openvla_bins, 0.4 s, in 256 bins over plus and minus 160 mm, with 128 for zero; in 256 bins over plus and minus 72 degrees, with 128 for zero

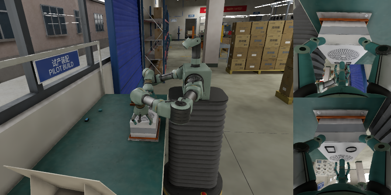R 10 41 1459, -1 100 -10, 80 -5 -60, 94, tips 0 -55 147, 48 28 147, -48 27 147. L -23 145 1197, 10 66 74, -90 38 -22, 94, tips 0 55 146, 48 -27 147, -47 -27 146. Base. Camera 1545, -3 -93 -36

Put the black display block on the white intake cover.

128 126 129 128 128 128 169 128 128 128 128 128 128 128 128 128 128 127 128 128 128 128 168 128 128 128 128 128 128 128 128 128 128 128 128
